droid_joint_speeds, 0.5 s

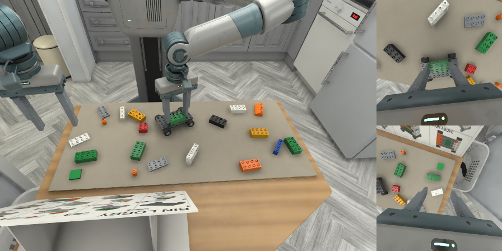R joints 104 37 -103 93 -79 84 46, 649 -221 159, 1 0 -100, 15 -99 0, 76. L joints 101 31 -111 113 -88 72 105, 540 118 64, 0 0 -100, 42 -91 0, 62. Torso joints 569. Base. Camera 1064 92 594, -67 9 -74, 8 100 5

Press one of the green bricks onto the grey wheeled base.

[0.00, 0.00, 0.00, -0.01, 0.00, 0.00, -0.01, 0.41, 0.02, 0.01, 0.03, 0.00, 0.04, 0.03, -0.01, 0.59, -0.002, 0.000, 0.000, 0.000]
